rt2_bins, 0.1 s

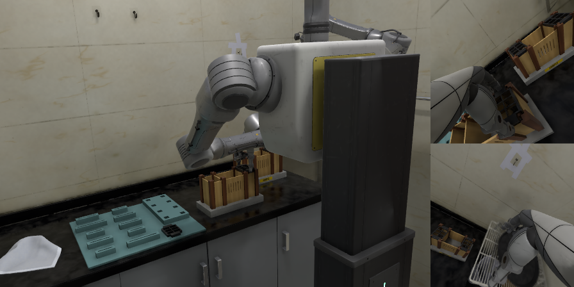R 634 -480 533, 0 0 -100, 99 -14 0, 104, tips 9 -10 133, 25 112 135, 7 113 135, -11 113 131. L 597 -147 158, 1 0 -100, -100 0 -1, 54, tips 11 -2 134, 17 -98 136, 7 -48 68, -11 -46 60. Base. Camera -608 692 647, 84 -48 -25, -51 -86 -5

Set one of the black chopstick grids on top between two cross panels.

0 128 128 128 128 128 128 0 128 128 128 128 128 128 128 128 128 128 128 128 128 128 126 127 128 129 159 128 128 128 128 128 128 128 128 128 128 128 128 128 128 128
